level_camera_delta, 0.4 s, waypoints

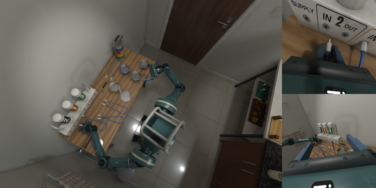R 56 991 481, -97 7 -25, -25 1 97, 110. L -525 1359 81, -73 66 18, 26 1 97, 28. Base. Camera 1375, 5 95 29, 100 -5 0

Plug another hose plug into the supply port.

R500500500 L500500500500500500472
